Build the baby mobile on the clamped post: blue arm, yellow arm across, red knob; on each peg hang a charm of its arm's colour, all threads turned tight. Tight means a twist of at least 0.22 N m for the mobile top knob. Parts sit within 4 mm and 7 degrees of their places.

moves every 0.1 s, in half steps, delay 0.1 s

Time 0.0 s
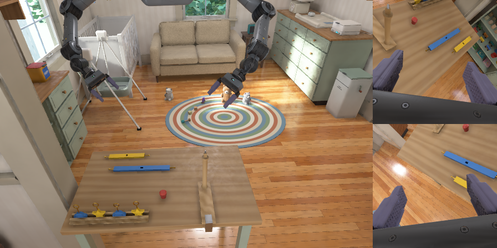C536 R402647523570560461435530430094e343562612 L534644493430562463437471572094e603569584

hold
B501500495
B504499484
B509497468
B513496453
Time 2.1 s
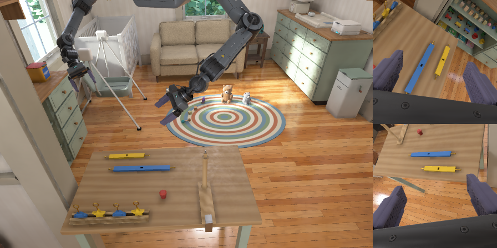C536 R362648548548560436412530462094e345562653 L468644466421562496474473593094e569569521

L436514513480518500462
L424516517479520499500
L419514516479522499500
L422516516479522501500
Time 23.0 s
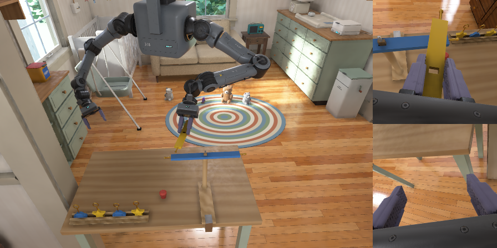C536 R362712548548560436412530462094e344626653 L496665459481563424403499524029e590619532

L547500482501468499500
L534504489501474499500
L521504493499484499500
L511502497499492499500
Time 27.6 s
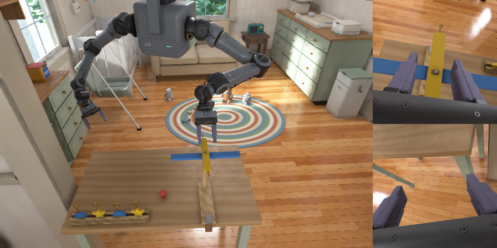C536 R362712546549560437413530461094e344626652 L521664442503563423400500496052e590618532

B499497532
B500497540
B500496546
B499496552
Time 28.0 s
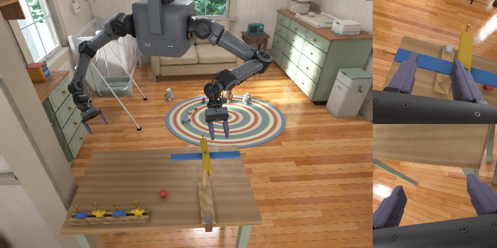C536 R367712537554560441417530454094e339626640 L534665447510563423401500487052e596618544

B499495559
B499495564
B499494569
B499494573
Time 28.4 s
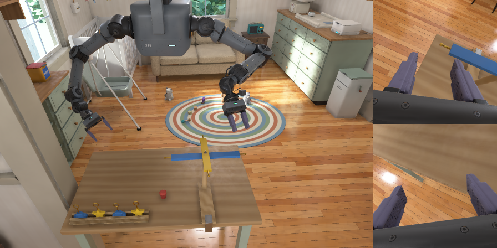C536 R381712519565560454428530437094e333626617 L563664465525563427406500467052e603618568

B499494576
B499494578
B500493580
B500493581
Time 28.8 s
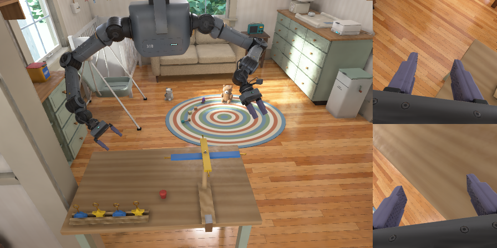C536 R402712501574560470445530422094e332626586 L592664492542563435416500446052e606618601

L499500499 B499493581
B499494580
B499494578
B499494575
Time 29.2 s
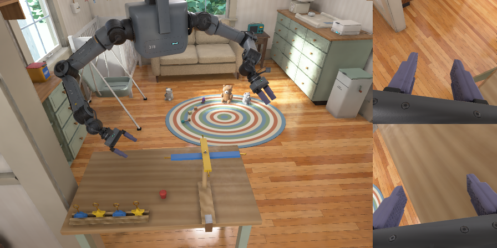C536 R428712489579560490466530411094e339626553 L614664527557563448432500427052e600618636

B499494572
B499494568
B499494564
B499495558
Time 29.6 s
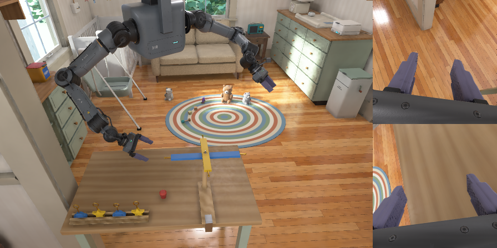C536 R452712483580560507486530406094e352626526 L625664561567563461450500414052e587618665

B500496552
B500496546
B500497539
B499498531
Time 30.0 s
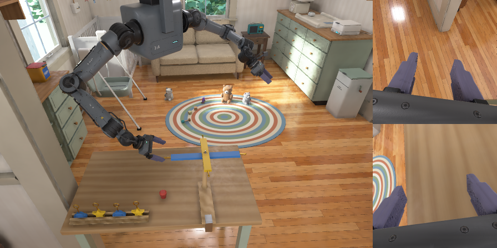C536 R470712482578560520501530405094e365626508 L629664586572563472464500407052e574618685

B499498523
B500499515
B500499507
hold
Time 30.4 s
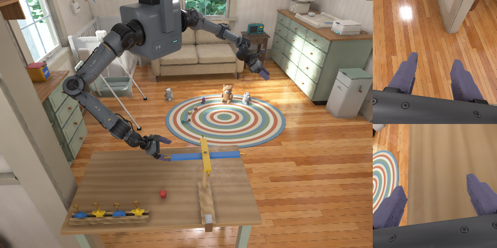C536 R476712483576560524507530405094e372626501 L629664596574563477470500405052e567618693

hold
hold
hold
hold
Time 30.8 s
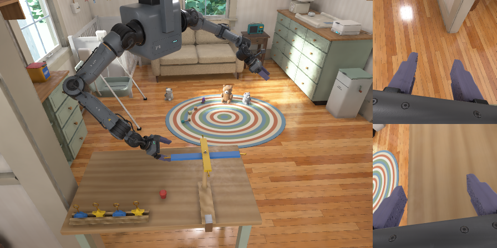C536 R477712483576560524507530405094e372626501 L629664596574563477470500405052e567618693

hold
R493502484497502500462
R484504462493506499500
R473504434489512497500
R463504410486516497500
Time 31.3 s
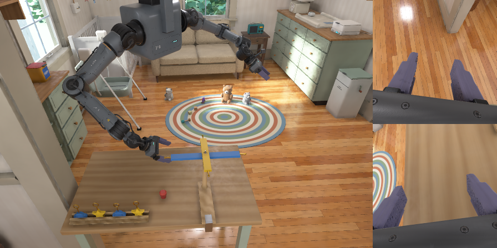C536 R475712479577560521505527404094e371626501 L629664596574563477470500405052e567618693

R459500397486516497500
R457500393484516496500
R459504394482518496500
R459514397483518497500
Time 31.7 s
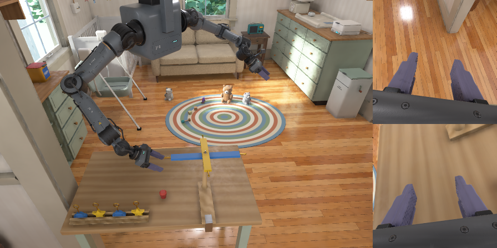C536 R468713460580560508496518402062e371624500 L629664596574563477470500405052e567618693

R462532405483518497500
R467548417482518496500
R479548445486514497500
R489538472492510500500
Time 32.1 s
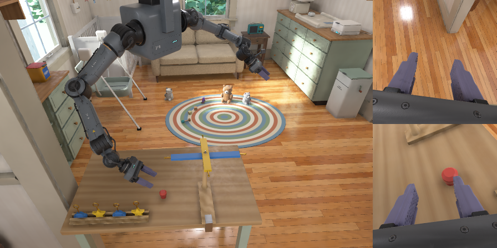C536 R458719436581557487481504402056e375629500 L629664596574563477470500405052e567618693

R496520487
hold
hold
hold
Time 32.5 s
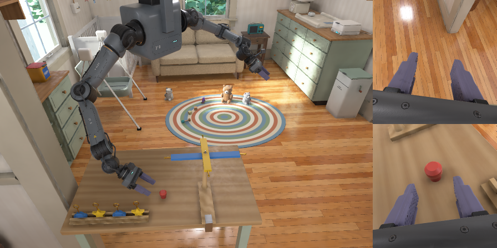C536 R456724432581556481477500403056e379633500 L629664596574563477470500405052e567618693

R516508496
R533516493499500499500
R557524489
R568530489
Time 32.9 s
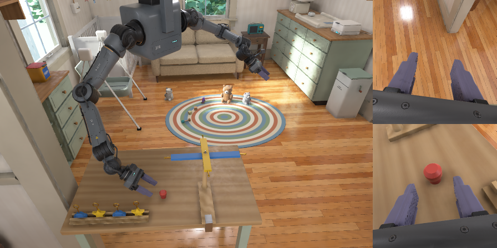C536 R459726431581555481477500403056e382635499 L629664596574563477470500405052e567618693

R558524487
R537516491
R516508496
hold
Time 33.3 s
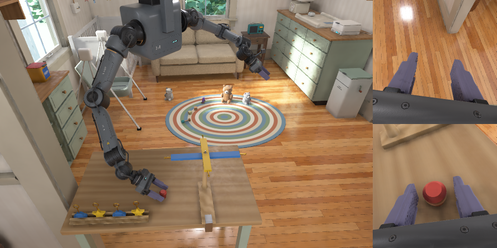C536 R472731429581555481477500403056e394640497 L629664596574563477470500405052e567618693

hold
R500500500500502500460
R500500500500502500460
R499500501500500500460
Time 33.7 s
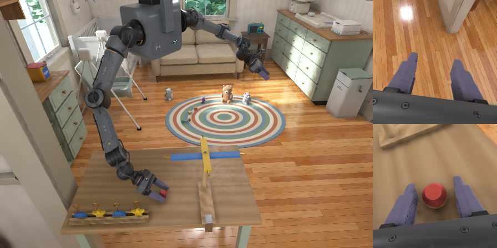C536 R472731428581555480476500403056e395641497 L629664596574563477470500405052e567618693

hold
R500500500500500500460
R500500500500500500490
R500500500500500500490
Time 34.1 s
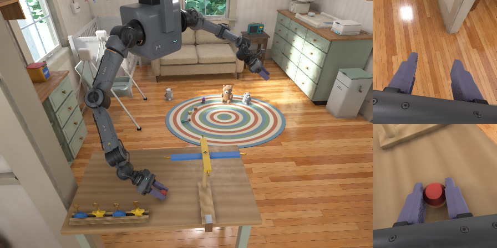C536 R472731429581555480476500403033e394641497 L629664596574563477470500405052e567618693

R500500500500500500490
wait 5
R486496503
R469490509e469494511
R446478520e441484520
R439464533e419470527
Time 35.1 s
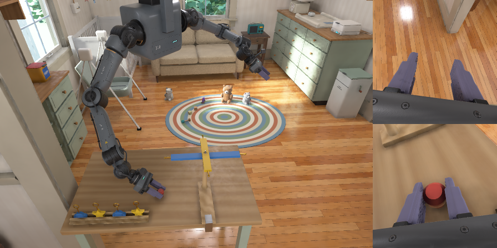C536 R467730430581555480476500403033e391640498 L629664596574563477470500405052e567618693

R468446550e415462531
R507434564
R534428568
R544426564
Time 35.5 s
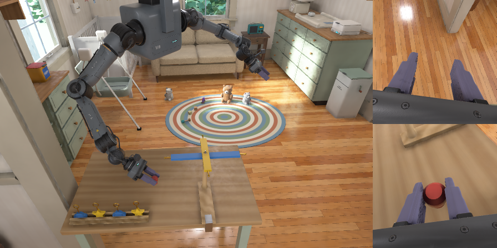C536 R463717442581556480476499403033e373632505 L629664596574563477470500405052e567618693

R548426554501498499500
R554426548
R559424542
R561424538e494486494
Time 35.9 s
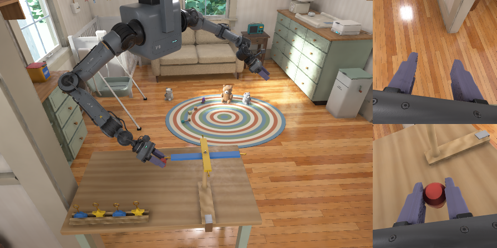C536 R474701453581556481477500403033e365624506 L629664596574563477470500405052e567618693

R564426530
R567426521
R572426513
R575428504
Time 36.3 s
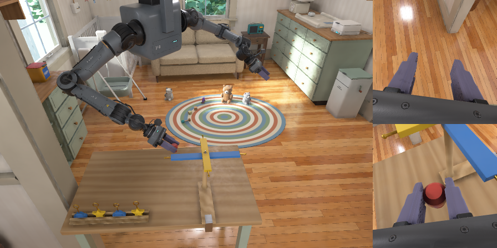C536 R489684459581555481477500403033e366621503 L629664596574563477470500405052e567618693

R578432493
R579438483
R579448466
R576458452
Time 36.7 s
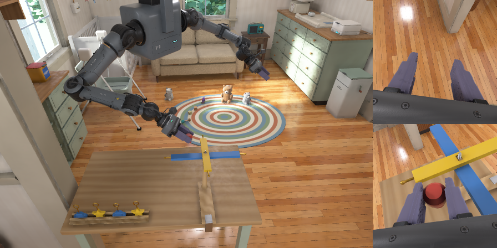C536 R504671458581555481477500403033e376625495 L629664596574563477470500405052e567618693

R568472438
R558486431e581526476
R539496443
R523502463
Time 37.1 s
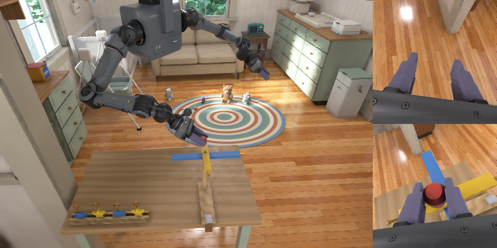C536 R520665443581555481477500403033e394631489 L629664596574563477470500405052e567618693

R508502480
hold
hold
hold
R499512501
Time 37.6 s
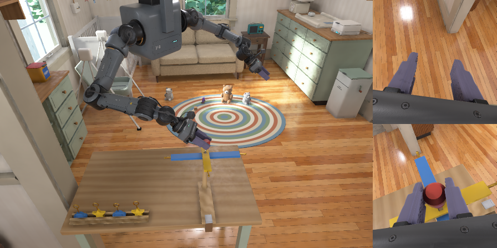C536 R522665440581555481477500403033e399632487 L629664596574563477470500405052e567618693

R499524501
R500526503
R501522501
R500516500
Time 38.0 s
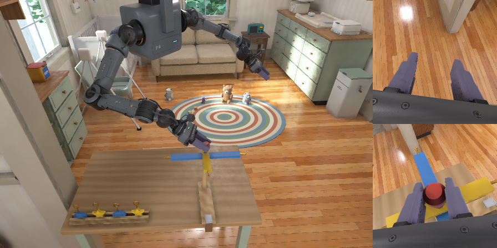C536 R522669440581555481477500403033e399633488 L629664597574563477470500405052e567618693

R497518500
R497520500
hold
hold
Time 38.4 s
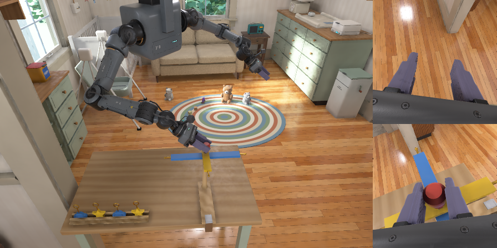C536 R522670440582554481477500403033e399633488 L629664596574563477470500405052e567618693

R496518501500500506500
R496516501
R496514501500502506500
R496512501500502506500
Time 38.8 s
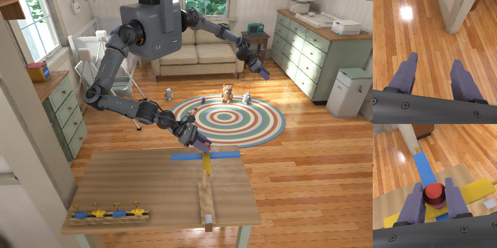C536 R522670440582554481477500403033e399633488 L629664596574563477470500405052e567618693

R493512501500500506500
R492512500
hold
R490514501
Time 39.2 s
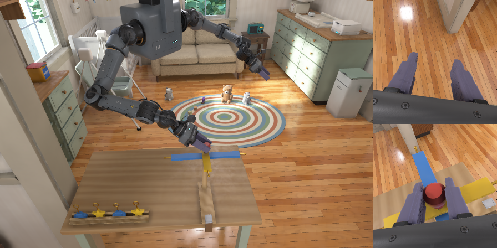C536 R522670440581555481477499403033e399633488 L629664596574563477470500405052e567618693

R490518501
R490522501
R490526501
R490530501
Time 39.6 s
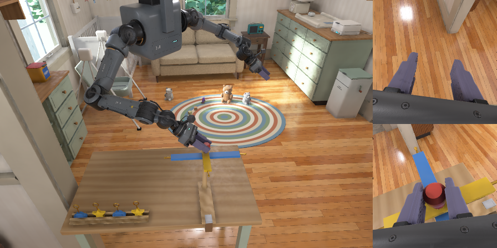C536 R522670440581555481477499403033e399633488 L629664596574563477470500405052e567618693

R490534501
R490536501
hold
hold
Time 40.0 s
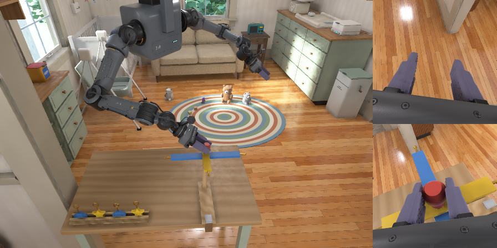C536 R522671439582554481477499403033e399633488 L629664596574563477470500405052e567618693

hold
R490518501
R490508501
R489496503500500500500
R493476501499500490500
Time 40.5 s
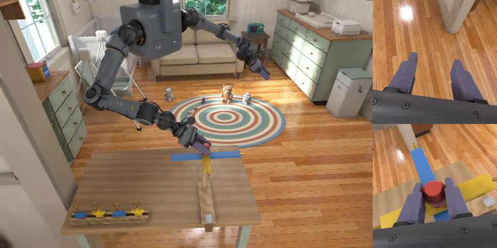C536 R521672439580556480477499403033e399633488 L629664596574563477470500405052e567618693

R493476501499500487500
R497484500499500487500
R500494500
hold
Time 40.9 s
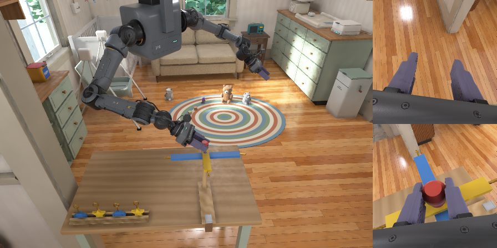C536 R520668440584550480477500403033e395633490 L629664596574563477470500405052e567618693

hold
hold
R503506500
R506512500500500503500
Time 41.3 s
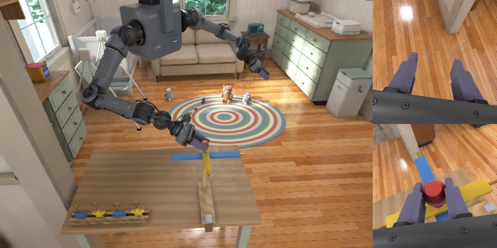C536 R520668440585549480477500403033e395633490 L629664596574563477470500405052e567618693

R504516499
R501516499
R500514500
R501514501
